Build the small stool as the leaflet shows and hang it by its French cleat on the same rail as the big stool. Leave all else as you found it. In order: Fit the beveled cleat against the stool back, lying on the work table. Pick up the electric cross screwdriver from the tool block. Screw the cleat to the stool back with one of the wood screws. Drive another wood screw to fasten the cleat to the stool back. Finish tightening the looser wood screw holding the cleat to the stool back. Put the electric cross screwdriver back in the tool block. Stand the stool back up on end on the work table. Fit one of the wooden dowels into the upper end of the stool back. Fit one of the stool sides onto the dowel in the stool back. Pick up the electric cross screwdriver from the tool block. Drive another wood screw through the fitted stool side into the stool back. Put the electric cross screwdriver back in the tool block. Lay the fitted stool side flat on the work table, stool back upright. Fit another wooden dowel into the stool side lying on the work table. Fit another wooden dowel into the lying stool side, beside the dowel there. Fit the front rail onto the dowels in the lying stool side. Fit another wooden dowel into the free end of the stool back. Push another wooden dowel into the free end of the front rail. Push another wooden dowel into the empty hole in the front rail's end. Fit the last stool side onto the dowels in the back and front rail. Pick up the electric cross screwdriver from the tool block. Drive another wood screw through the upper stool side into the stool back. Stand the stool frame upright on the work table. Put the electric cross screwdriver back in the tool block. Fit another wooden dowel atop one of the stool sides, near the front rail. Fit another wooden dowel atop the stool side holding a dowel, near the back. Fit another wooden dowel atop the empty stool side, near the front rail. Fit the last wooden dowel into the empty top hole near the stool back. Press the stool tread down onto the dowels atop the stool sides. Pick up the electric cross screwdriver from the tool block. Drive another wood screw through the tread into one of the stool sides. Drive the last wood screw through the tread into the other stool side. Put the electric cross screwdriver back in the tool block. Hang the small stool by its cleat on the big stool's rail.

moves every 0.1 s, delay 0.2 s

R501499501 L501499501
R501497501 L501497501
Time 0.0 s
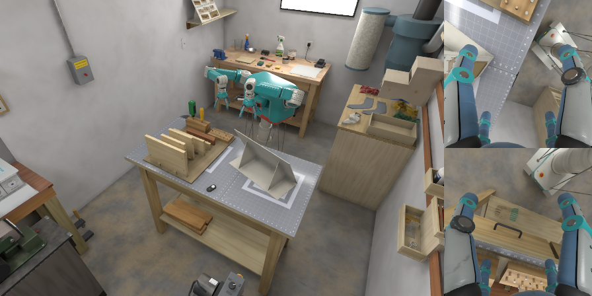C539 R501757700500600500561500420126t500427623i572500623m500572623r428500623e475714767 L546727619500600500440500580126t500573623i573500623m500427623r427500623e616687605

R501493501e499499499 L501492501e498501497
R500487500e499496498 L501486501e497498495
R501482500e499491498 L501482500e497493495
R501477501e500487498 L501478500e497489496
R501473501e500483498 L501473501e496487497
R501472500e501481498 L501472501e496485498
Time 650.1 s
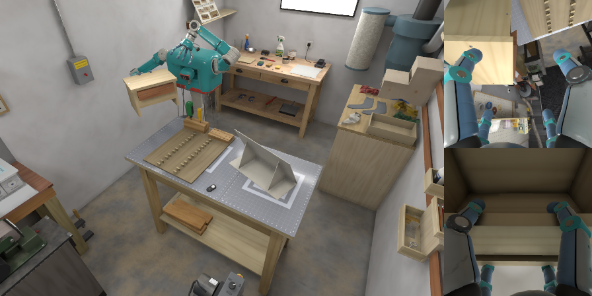C539 R367689674548469418548431554106t500437624i557500625m500556626r444500626e312725781 L433645659451579463587541473121t500567623i567500623m500433623r433500624e516640654

R501476499490507495500e490478491 L499467500496496507500r497500500
R503476499491506496500e497491489 L499474501496497505500t500502500
R504483497493506497500e500500489 L501483502497498504500
R501485497493507498500e500501491 L502491502
R500484497493507498500e500501491
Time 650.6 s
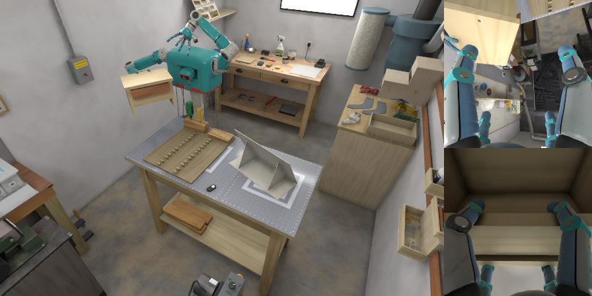C539 R365686672538467413554431549105t500437624i558500624m500556626r444500626e305709779 L431628658445570454583550476126t500573623i573500623m500427623r427500623e513634657

R501485497494506498500e501502490
R500485497494507498500e501503490
R500484497494508498500e502504489
R500484497494508498500e502504489
R501483497493508498500e502504488
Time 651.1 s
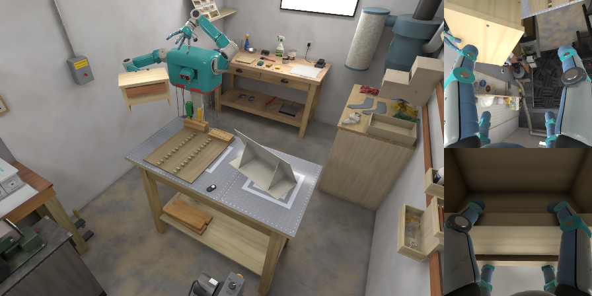C539 R364682669527467409560432542105t500437624i558500624m500556626r444500626e304702774 L431626657444568453582551476126t500573623i573500623m500427623r427500623e513633658

R501484497493508498500e503506487
R501484497493508498500e503506486
R501484497493509499500e503506485
R501483497493510500500e504506484
R501483497493510500500e505506483
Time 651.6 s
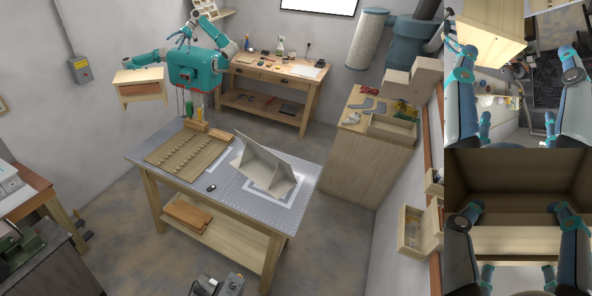C539 R362678667513468406565431533105t500437624i558500624m500556626r444500626e304698769 L431626657444568453582552476126t500573623i573500623m500427623r427500623e514633657

R501483498493510499500e505507482
R501483498493510499500e507508481
R502483498493511499500e507507480
R503482498493511499500e508506479
R503483499493511500500e509506479
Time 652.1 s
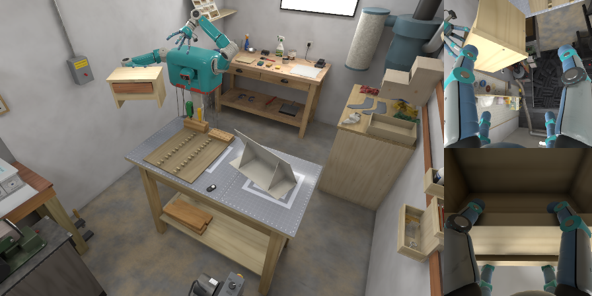C539 R361674664495468405570431520105t500437624i558500624m500556626r444500626e307696760 L431626657444568453582552476126t500573623i573500623m500427623r427500623e513633658

R503483499493511500500e510506479
R503483500493511500500e511505479
R504483500493511500500e511504479
R505483500493511501500e512503479
R505483500493511501500e514503479
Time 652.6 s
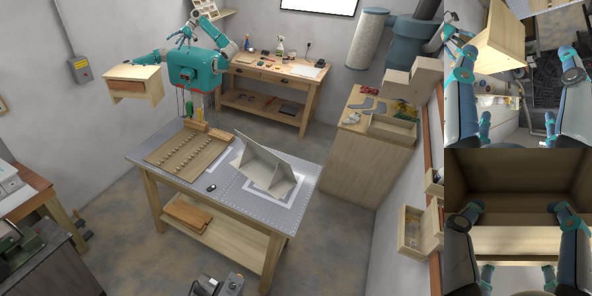C539 R361670663476469408572431505105t500437624i558500624m500556626r444500626e312696748 L431626657444568453582551476126t500573623i573500623m500427623r427500623e513633658

R504484500493511501500e514500480
R504485500493512502500e513499481
R504484501493512504500e514497482
R505484501493511504500e513496484
R504486501493509503500e512497487
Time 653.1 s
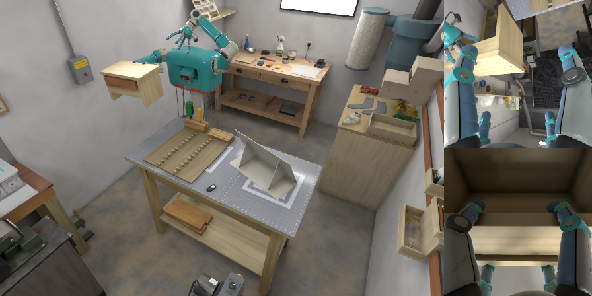C539 R362666661457470415571430489105t500437624i558500624m500556626r444500626e320695736 L431626657444568453582552476126t500573623i573500623m500427623r427500623e513633658

R504487501493508502500e510497489
R503488501494506502500e506498493
R502489502494504505500e503499497
R502491502493502506500e499498500
R501492503493500506500
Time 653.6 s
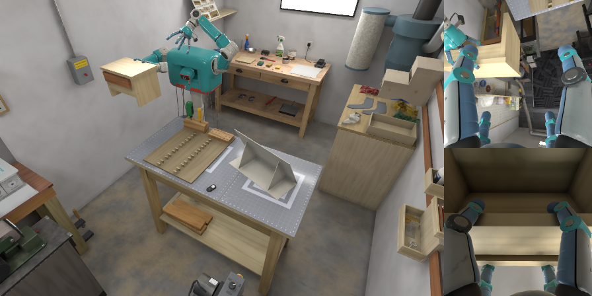C539 R364663661444470423568431478105t500437624i558500624m500556626r444500626e328693729 L431626657444568453582551476126t500573623i573500623m500427623r427500623e513633658

hold
R501493503494500505500
hold
hold
hold
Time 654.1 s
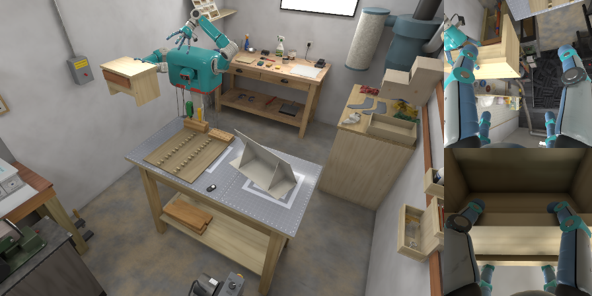C539 R364662661444467424570433477105t500437624i558500624m500556626r444500626e328693729 L431626657444568453582552476126t500573623i573500623m500427623r427500623e513633658

hold
R501492503 L503498504
L503498505
R502492504494500505500 L503498505
hold
R501493503
hold
